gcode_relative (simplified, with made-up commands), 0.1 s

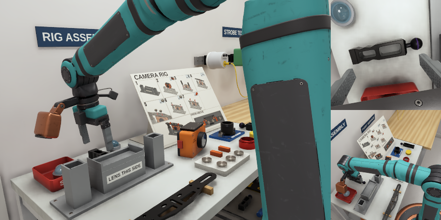R 675 43 72, 3 -13 -99, -98 -20 0, 110. Camera -36 334 323, 76 -61 -21, -63 -77 -5

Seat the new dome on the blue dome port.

G91 G1 X8.9 Y-19.2 Z-1.2 A0.2 B-0.3 C-0.8 S110.0
